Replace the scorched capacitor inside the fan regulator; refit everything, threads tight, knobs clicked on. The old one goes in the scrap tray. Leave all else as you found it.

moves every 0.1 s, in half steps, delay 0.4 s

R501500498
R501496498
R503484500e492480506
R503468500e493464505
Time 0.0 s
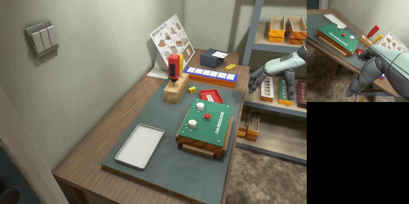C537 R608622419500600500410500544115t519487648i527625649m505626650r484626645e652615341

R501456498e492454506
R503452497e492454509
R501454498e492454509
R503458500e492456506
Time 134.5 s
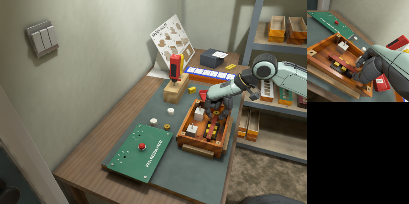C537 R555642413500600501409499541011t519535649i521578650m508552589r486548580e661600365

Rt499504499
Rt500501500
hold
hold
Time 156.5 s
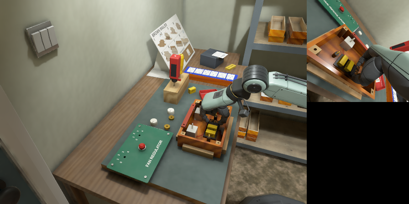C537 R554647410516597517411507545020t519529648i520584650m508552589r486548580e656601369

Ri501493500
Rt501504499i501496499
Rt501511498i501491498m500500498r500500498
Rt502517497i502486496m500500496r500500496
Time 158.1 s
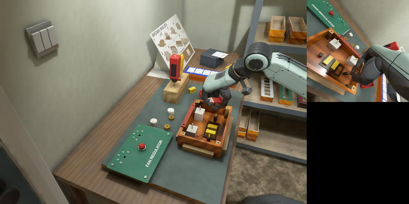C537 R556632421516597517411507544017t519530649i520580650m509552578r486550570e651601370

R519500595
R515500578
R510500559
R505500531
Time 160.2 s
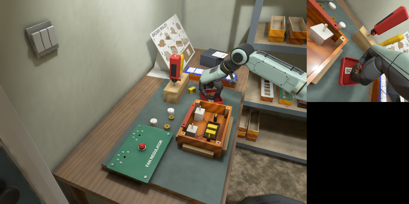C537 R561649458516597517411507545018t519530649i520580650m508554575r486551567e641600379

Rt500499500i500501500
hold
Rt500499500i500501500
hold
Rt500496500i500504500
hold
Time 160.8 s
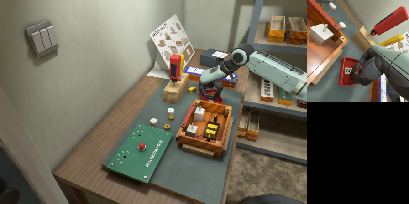C537 R561649458516597517411507545020t519529649i520582650m508554575r486551567e642600379

Rt500498500m500499503r500499502
Rm500498508r500499506
Rm500499510r500497508
Rm500499508r500498508
R499482502m499500506r500499506
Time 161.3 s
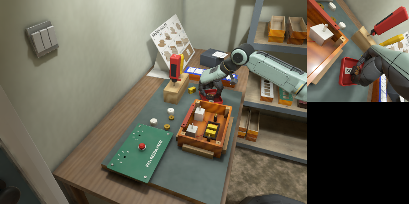C537 R561649458516597517411507545025t519526649i520585650m508554575r486551567e642600379

R496452502m499500503r500500504
R490444505503492500500m500501502
R487464510508478499500m500501502
R485484511511470499500
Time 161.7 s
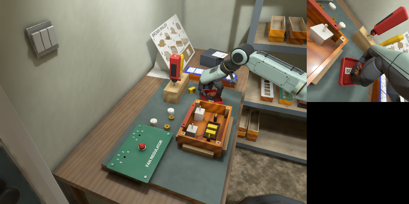C537 R561649458516597517411507545025t519525649i520586650m509552585r486548575e642600379

R484494510513468500500
R484498510514468502500
R482502511513468500500
R481502513513468500500
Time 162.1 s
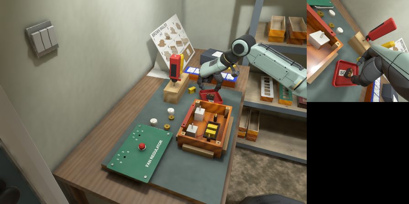C537 R559639460515596522407506537025t519525649i520586650m508552589r486548579e640600381

R481502513513466500500
R482504511513466500500
R482502511514468502500
R483502514514468502500
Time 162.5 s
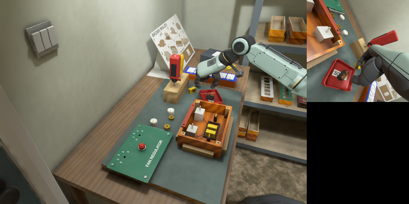C537 R556638462508594533401503517026t519525649i520587650m508553590r486548579e639599382

R483502514513468500500
R481502513513468500500
R483502514513468500500
R485502511511472499500
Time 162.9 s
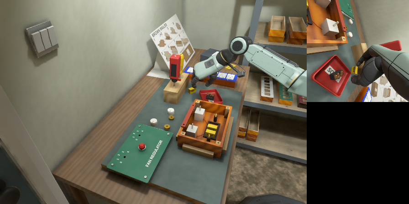C537 R551639465499590544400503491025t519525649i520587650m508553590r486548579e638599385

R488500508508478499500
R492500506506484500500
hold
hold
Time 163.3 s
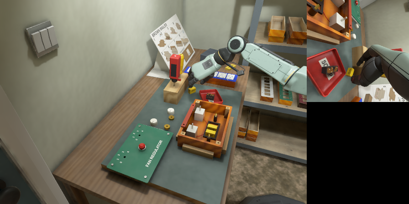C537 R546639469485584552407505464025t519525649i520587650m508553590r486548579e635598389

hold
hold
hold
R496524515502502501500
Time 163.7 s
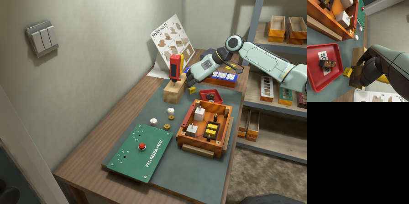C537 R544639471479582553412508453025t519525649i520587650m508553590r486548579e634597391

R492548525
R493552520
R495542512
R497522503
R500504500
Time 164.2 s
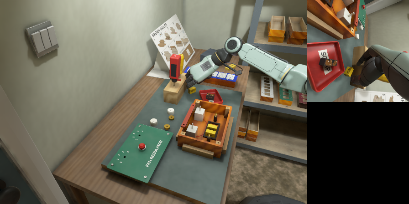C537 R543643473479582554411507454025t519525649i520587650m508553590r486548579e633597392

hold
hold
Rt500502500i500497500
Rt500505500i500494500
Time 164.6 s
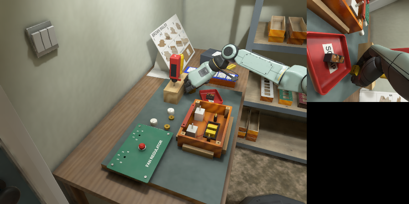C537 R542650475479581554411507454025t519525649i520587650m508553590r486548579e632596394

Rt500505500i500494500
Rt500505500i500493500
Rt500501500i500497500
Rt500507498i501491497m500500498r500500499
Rt501515496i502484495m500499496r500500496
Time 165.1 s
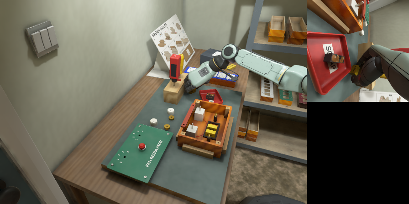C537 R542650475479581554411507454022t519527649i520584650m508553590r486548579e632596394

Rt502520495i503481494
R500494500m500500496r500500496
R502466494499504502500m500500496r500500497
R505432488499508502500m500500496r500500497
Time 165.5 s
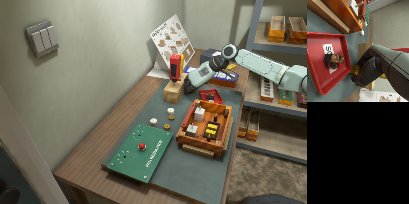C537 R542650475479581554411507454019t519529649i520580650m508553589r486548579e632596394

R511412475500512500500m500500496r500501497
R514412459501516498500
R513442445501524498500m500500496r500501497
R509478434500532500500
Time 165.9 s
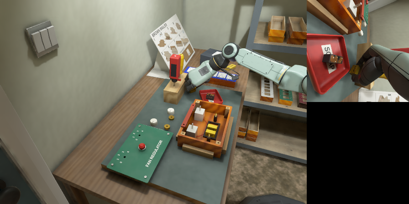C537 R542647475479582554411507455017t519530648i520579650m508552584r486549574e632597393

R508494420500536500500m500501497r500501497
R508498407500538500500
R511500404500536500500
R512502405500536500500m500501499r500501499
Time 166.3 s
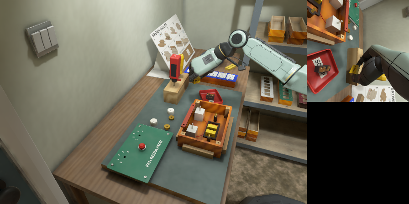C537 R545630466487581557406507467017t519530648i520579650m508552580r486550571e636599386

R511502410499536502500
R510500414499536502500
R509500416500534500500
R509502416498534499500
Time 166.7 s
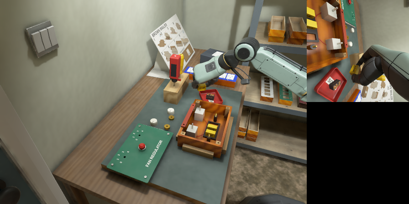C537 R548629447503581558400507495018t519530648i520579650m508553577r486551568e645601374

R509504421498534499500
R507506430498532499500
R506524447498524499500
R503550471498512499500
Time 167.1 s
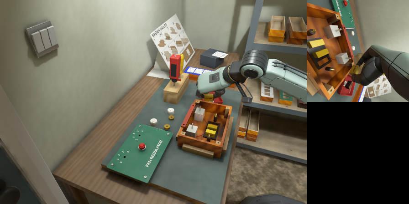C537 R551629427517581555403506522018t519530648i520579650m508554576r486551567e651601370

R502564488
R500562497
R500544500
R500520500
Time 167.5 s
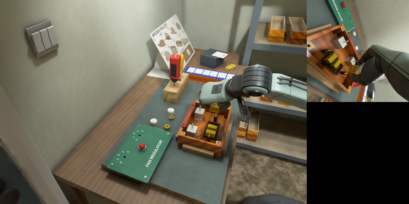C537 R553632411529581550410506543018t519530648i520579650m508554576r486551567e649601371

hold
hold
hold
hold
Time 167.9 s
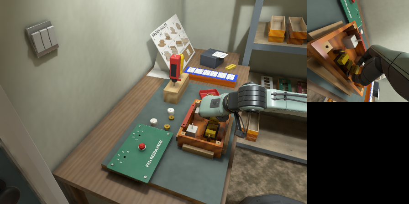C537 R553644409531581549411507545018t519530648i520579650m508554576r486551567e650601370

R503506500
R504514498500498500500
R501516498
R500514500
hold
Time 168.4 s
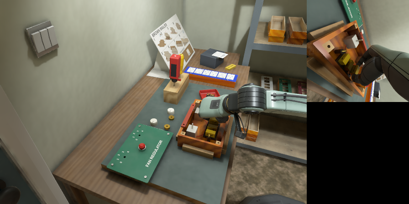C537 R553645409530582549411507545018t519530648i520579650m508554576r486551567e650601370

R501510498
hold
R501508498
Rt505519495
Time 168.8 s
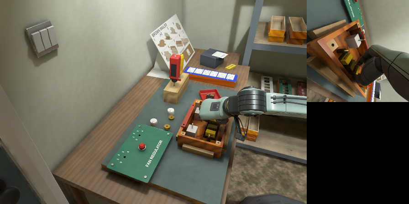C537 R553647409530582549410506544018t518530648i520579650m508554576r486551567e651601370

R501504498
R501500498
R500502497
R500502494500500500500
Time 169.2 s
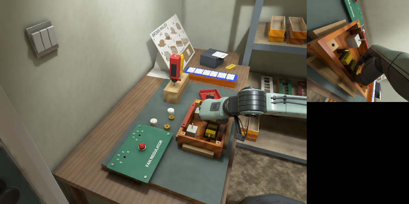C537 R553647409530582549410506544018t518530648i520579650m508554576r486551567e651601370

R503502497
R506504500
R504504501
R502504504
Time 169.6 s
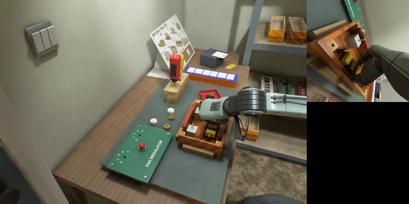C537 R553647409530582549410506544018t519530648i520579650m508554576r486551567e651601370

R500504503
R497504500
R498504499
R501506498
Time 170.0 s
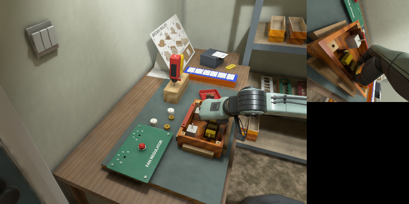C537 R553647409530582549410506544017t519531648i520580650m508554576r486551567e651601370

hold
R503508500
hold
hold
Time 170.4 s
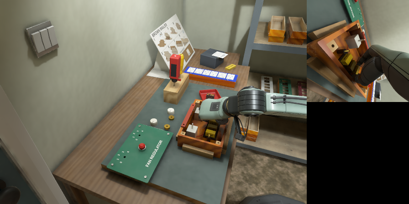C537 R553647409530582549410506544018t519530648i520580650m508554576r486551567e650601370

hold
R503502500
R503498500
R504500501
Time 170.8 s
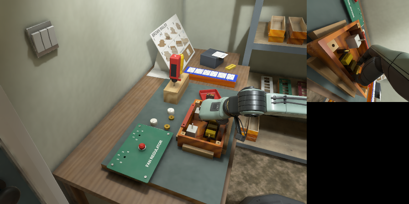C537 R553647409530582549410506544018t518531648i520580650m508554576r486551567e651601370

hold
R506502500
hold
hold
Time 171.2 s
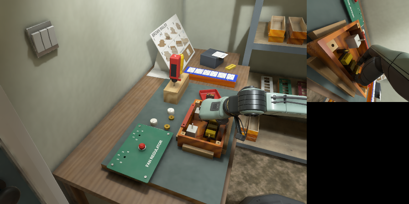C537 R553647409530582549410506544017t520531648i520580650m508554576r486551567e651601370

R506502502
hold
R503504503
R503504500
hold
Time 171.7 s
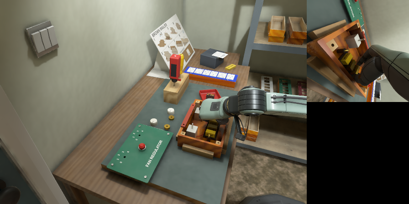C537 R554647409530582549411507544017t520531648i520580650m508554576r486551567e651601370

R503506500
hold
R504506498
R503508500
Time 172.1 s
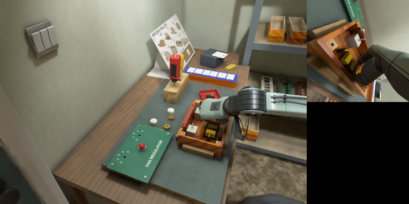C537 R554647409530582549411506544017t520531648i520580650m508554576r486551567e651601370

hold
hold
R501498498498498496500
R500492500496498492500
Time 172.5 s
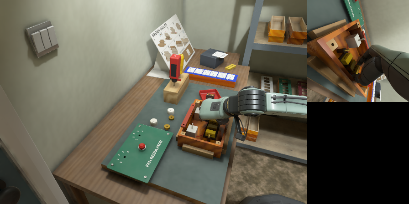C537 R554647409530582549411506544017t519531648i520580650m508554576r486551567e651601370

R500492500495500490500
R497494500496500492500
R497500500
R499504502
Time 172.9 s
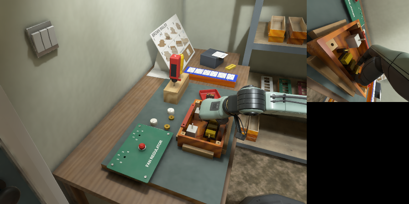C537 R554647409532582548410509544017t520531648i520580650m508554576r486551567e650601370

R500504500
R500502497
R500502500
R502502504
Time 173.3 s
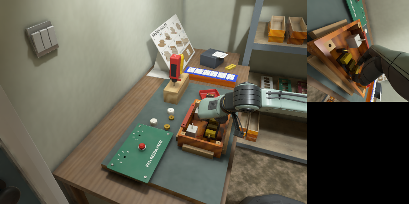C537 R554646409535581547411514543017t520531648i520580650m508554576r486551567e647601371

R500502503
R497504500
R498506499
hold
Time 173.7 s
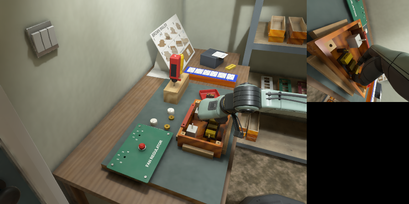C537 R554647409535581547411514543017t520531648i520580650m508554576r486551567e647601371

R501506498
R500508500
hold
R500506497498500499500
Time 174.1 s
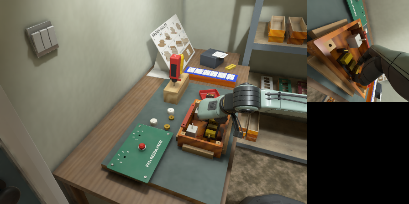C537 R553647410535581547411513543017t520531648i520580650m508554576r486551567e647601371

R500506497
hold
hold
R501498498
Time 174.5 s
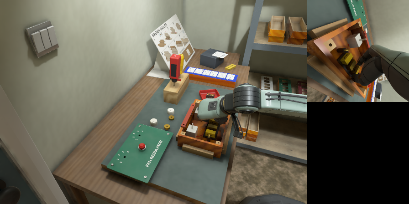C537 R553647410535581547411513543018t520530648i520580650m508554576r486551567e647601371

R501492498501500498500
R500490497508498496500
R498490499515498495500
R500496500515498495500
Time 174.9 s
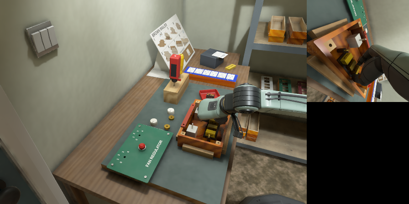C537 R553647410535581547411513544018t520531648i520580650m508554576r486551567e647601371

R501500498511498496500t501518496
hold
R500500500501500498500
hold
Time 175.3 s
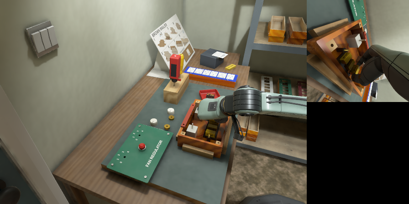C537 R553645410537576553411513544018t521531648i520580650m508554576r486551567e647601370

hold
hold
R500502500493496499500
R500504500487492500500
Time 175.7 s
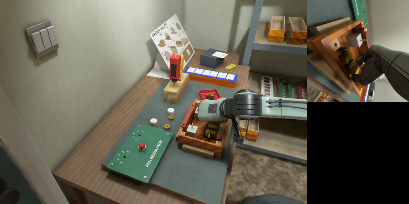C537 R554645410538574556411512543018t520530648i520580650m508554576r486551567e646601370

R502506501489494501500
R502508501
R500506500t500519495
R500504503
R500504500
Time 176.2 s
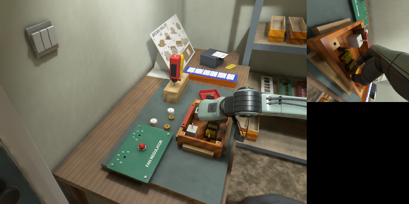C537 R553646409536576553410515540018t520530648i520580650m508554576r486551567e647601370

R498502496
R498500499
R499502502
R499502502
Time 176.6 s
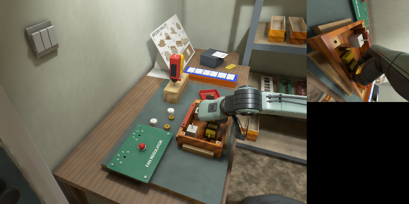C537 R554647410535578552409515539018t519531648i520580650m508554576r486551567e648601371

R499502502
R500502500
hold
R500502500
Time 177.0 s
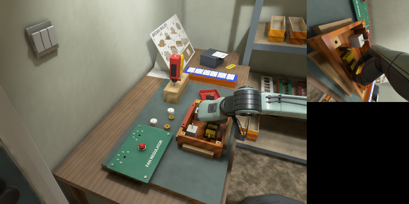C537 R553648410536578552409515539017t519531648i520580650m508554576r486551567e647601371

hold
hold
hold
R500502500
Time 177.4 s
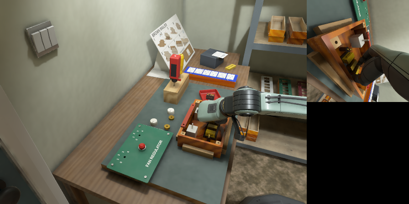C537 R553648410536578552409515539017t519531648i520580650m508554576r486551567e647601371

R500504500
R500504500
R500504500
hold
hold
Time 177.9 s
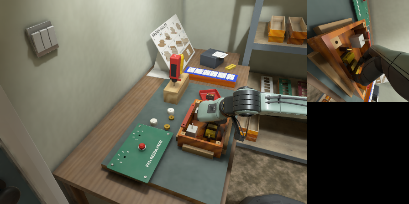C537 R553648410536578552409515539017t519531648i520580650m508554576r486551567e647601371

R500502500t501509498i501490498
Rt500501500i500499500
R500502500500500497500t500499500i500501500
R500500500497500495500
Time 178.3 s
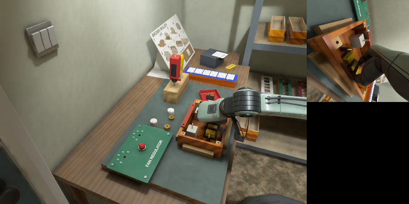C537 R553648410536578552409515539018t519531648i520580650m508554576r486551567e647601370

R500494500497500495500t500499500i500501500
R500486500
R500466500t500498500i500501500
R499446502
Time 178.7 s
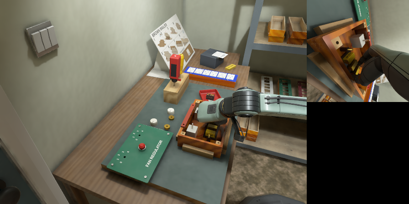C537 R553648410537577552410516539020t519529648i520582650m508554576r486551567e647601370

R495432503t500499500i500501500m500499503r500499502
R489428504499500502500i500501500m500499507r500499506
R482448509491502508500i500501500m500500507r500499506
R477474515483506517500i500501500m500500507r500499507
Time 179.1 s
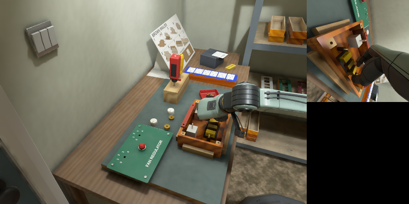C537 R553643410538577551410518539022t519527648i520583650m508554576r486551567e645601371

R470490519479508522500m500501504r500499506
R466494521476506525500m500500503r500499505
R463496521476506525500m500500503r500499503
R463496521478508526500
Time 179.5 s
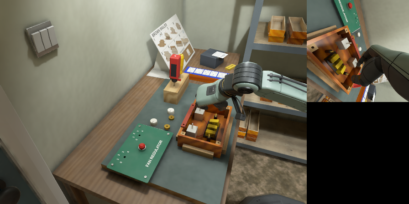C537 R550630411534582547409516539023t519527648i520584650m508553583r486550573e642600371

R462498523478508526500m500500502
R462498523478506526500m500500502
R465496523478506526500m500499502
R468496520479506524500
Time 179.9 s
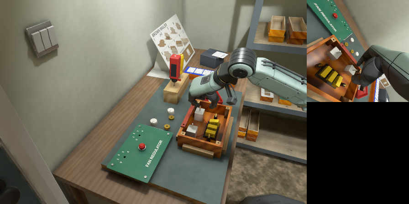C537 R542630415520593529410506542023t519527648i520585650m508553587r486549579e639600372

R474498515483504520500
R480500512487504515500
R489498507
hold
